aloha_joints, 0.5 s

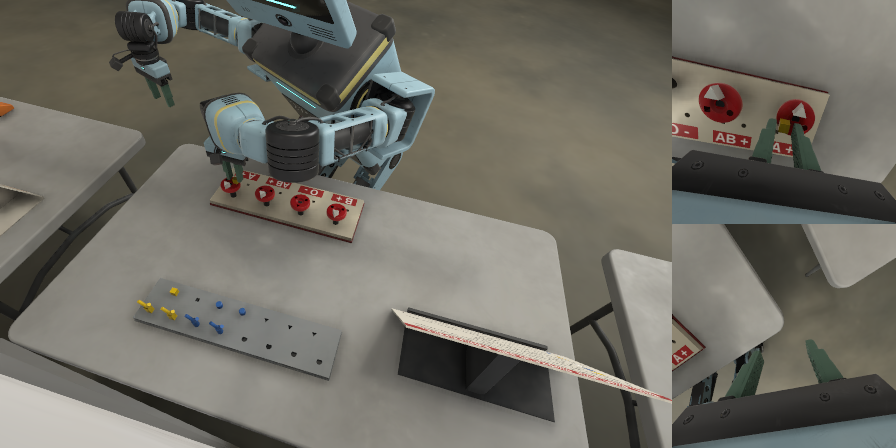R joints 132 80 -84 123 -81 102 -145, 401 -390 183, 0 -1 -100, 16 -99 1, 59. L joints 138 8 -104 109 -80 75 -53, 394 -28 104, 1 1 -100, 48 -88 0, 22. Torso joints 318. Base. Camera 696 654 788, -46 -41 -79, -72 70 6
[2.406, 0.139, -1.814, 1.906, -1.399, 1.304, -0.926, 0.20, 2.296, 1.399, -1.466, 2.146, -1.413, 1.774, -2.539, 0.54, 0.318, 0.000, 0.000, 0.000]

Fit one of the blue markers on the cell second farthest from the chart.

[2.458, 0.338, -1.760, 1.857, -1.321, 1.416, -1.157, 0.26, 2.295, 1.399, -1.466, 2.145, -1.413, 1.774, -2.539, 0.54, 0.318, 0.000, 0.000, 0.000]
